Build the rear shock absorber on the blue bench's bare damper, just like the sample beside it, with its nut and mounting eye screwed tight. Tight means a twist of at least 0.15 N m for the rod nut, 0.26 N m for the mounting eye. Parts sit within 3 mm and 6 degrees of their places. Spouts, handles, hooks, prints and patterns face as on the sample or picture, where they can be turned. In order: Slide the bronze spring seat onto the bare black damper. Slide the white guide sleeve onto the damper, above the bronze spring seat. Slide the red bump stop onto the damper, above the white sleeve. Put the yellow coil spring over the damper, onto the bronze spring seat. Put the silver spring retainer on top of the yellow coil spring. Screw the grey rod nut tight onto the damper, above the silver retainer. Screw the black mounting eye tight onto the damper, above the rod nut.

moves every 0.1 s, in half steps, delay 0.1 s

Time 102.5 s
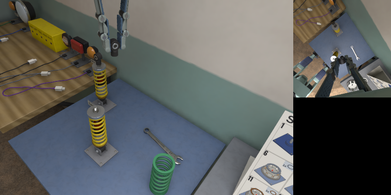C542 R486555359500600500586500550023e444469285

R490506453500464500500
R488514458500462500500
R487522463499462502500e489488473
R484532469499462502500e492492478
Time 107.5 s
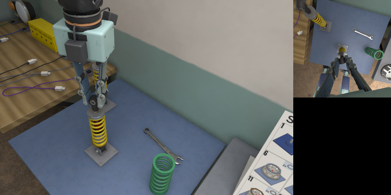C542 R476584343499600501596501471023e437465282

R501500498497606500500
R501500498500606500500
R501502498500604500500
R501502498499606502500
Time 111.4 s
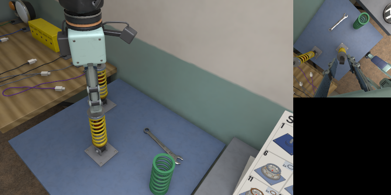C542 R476585343499600500538500408039e434465285

R500500500500396500500
R500500500500396500500
R500498500502394501500e517502486
R500498500502394501500
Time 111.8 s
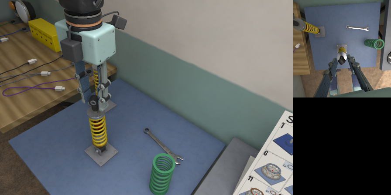C542 R476585343500600500592500462039e436465283

R502500501500394500500
R499500502500396500500
R500500500500396500500
R501500498501394498500
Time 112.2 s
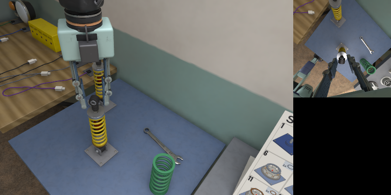C542 R476585343499600500592501538039e439465280

R500500500501394498500
R500500500500396500500
R500500500499398502500e526506485
R500500500500430500500
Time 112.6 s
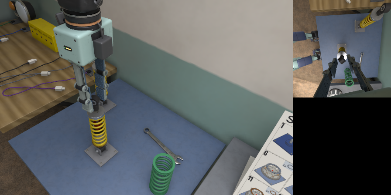C542 R476585343500600500538500592039e442466278

R500500500502472501500
hold
R500500500500500500500
R501500498500500500472
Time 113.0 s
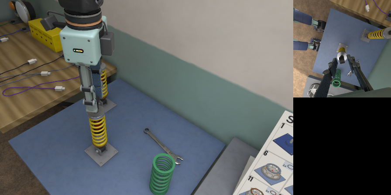C542 R476585343499600500507500600039e445466276

R500500500
hold
hold
hold
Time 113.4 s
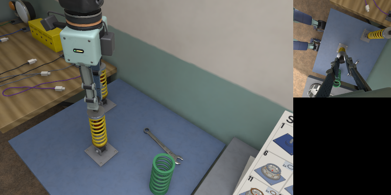C542 R476585343499600500507500600017e445466276

hold
R500500500498504499493
R500500500498536499504
R500500500500576500500
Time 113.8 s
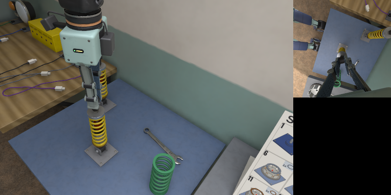C542 R476585343499600500508500600017e445466276

R500500500498600499500
R502500501498606499500
R502500501500606500500
R502500501500604500500
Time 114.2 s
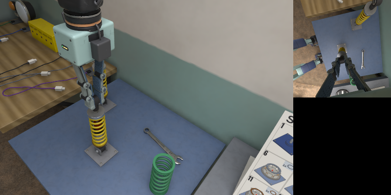C542 R476585343499600500568500574017e441465279

R502500501499606502500
R502500501499606502500
R503500503500606500500
R503500503500606500500
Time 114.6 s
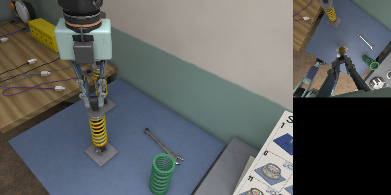C542 R476585343499600500600501504017e438465281

R503500503499606502500
R503500503499604502500
R503500503500604500500
R504500501500606500500
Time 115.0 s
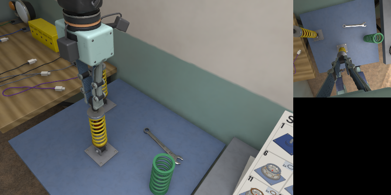C542 R475585343499600500574501432017e435464283

R504500501500606500500
R504500501500606500500
R504500501500606500500
R506500499500606500500
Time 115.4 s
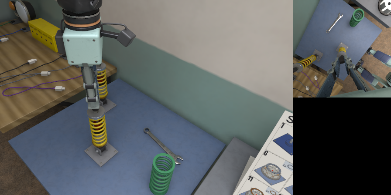C542 R475585343499600500505500400017e432464285

R506500499499604502500
R506500499499606502500
R506500499500606500500
R504500498498606499500e496502505
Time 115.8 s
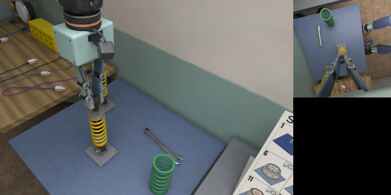C542 R476585343499600500432500426017e430464287

R504500498497604500500
R504500498499604502500
R504500498497572500500
hold
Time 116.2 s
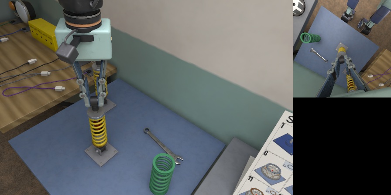C542 R476585343499600501400499495017e429464289

hold
R503500497500500500500
hold
hold
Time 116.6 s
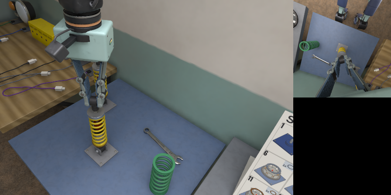C542 R476585343499600501400499508017e428464289

R503500497500498500522
hold
hold
hold
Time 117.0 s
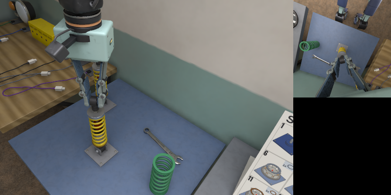C542 R476585343500600501400500508024e428464289

hold
hold
R500500500500498500500
R500500500500466500500
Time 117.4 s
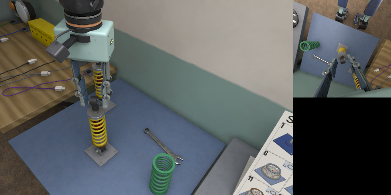C542 R476585343499600501400499507039e428464289

R500500500500424500500
R500500500500400500500
R500500500500396500500
R500500500500394500500
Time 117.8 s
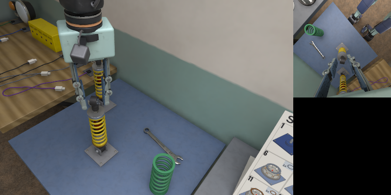C542 R476585343499600500412500453039e429464288

R500500500500394500500
R500500500500394500500
R499500502500396500500
R500500500500394500500
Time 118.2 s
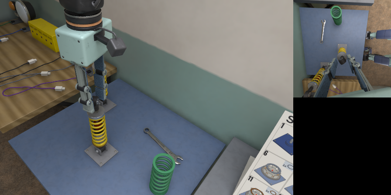C542 R476585343499600500471500404039e432464286

R500500500500394500500
R500500500500394500500
R500500500500396500500
R500500500502396501500
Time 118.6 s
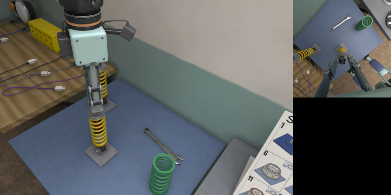C542 R476585343500600500547500412039e434465285

R500500500502394501500
R500500500500394500500
R500500500500394500500e519502487
R500500500500396500500
